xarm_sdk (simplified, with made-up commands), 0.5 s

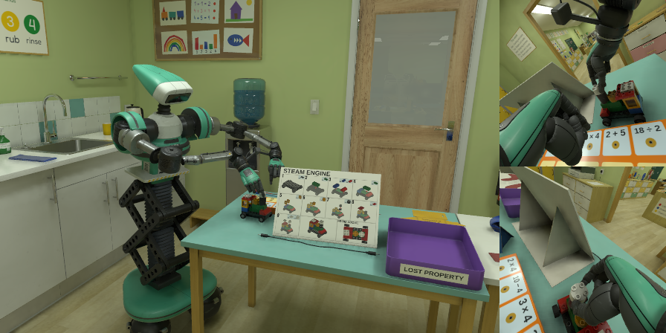R 552 164 125, 24 37 -90, 84 -55 0, 14, tips 15 27 124, 15 67 125, 6 45 63, -10 43 56, -22 42 51. L 501 303 141, 20 -36 -91, -63 67 -40, 0, tips 21 -44 80, 17 -47 124, 6 -44 75, -10 -40 66, -22 -38 60. Base. Camera 1620 -1143 655, -64 73 -23, 75 66 1
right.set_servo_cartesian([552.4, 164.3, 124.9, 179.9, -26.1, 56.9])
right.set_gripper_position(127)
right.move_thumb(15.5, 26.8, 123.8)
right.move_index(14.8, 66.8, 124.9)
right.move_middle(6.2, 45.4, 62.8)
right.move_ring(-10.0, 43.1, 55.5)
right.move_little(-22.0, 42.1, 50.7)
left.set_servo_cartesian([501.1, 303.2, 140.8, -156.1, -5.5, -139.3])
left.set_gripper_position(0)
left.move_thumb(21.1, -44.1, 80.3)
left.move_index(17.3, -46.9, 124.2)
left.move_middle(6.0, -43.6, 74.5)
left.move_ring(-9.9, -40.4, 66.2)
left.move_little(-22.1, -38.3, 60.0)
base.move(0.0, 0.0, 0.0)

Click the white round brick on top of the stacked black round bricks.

right.set_servo_cartesian([553.7, 164.2, 123.9, 180.0, -25.8, 56.9])
right.set_gripper_position(0)
right.move_thumb(17.2, 51.0, 115.4)
right.move_index(19.1, 42.0, 115.8)
right.move_middle(6.1, 45.0, 63.1)
right.move_ring(-10.4, 42.5, 55.7)
right.move_little(-21.5, 41.7, 50.7)
left.set_servo_cartesian([502.3, 303.4, 140.2, -156.2, -5.6, -139.3])
left.move_thumb(21.1, -44.3, 80.3)
left.move_index(16.5, -47.9, 124.3)
left.move_middle(5.8, -43.1, 74.5)
left.move_ring(-9.9, -40.3, 66.5)
left.move_little(-22.1, -38.3, 59.9)
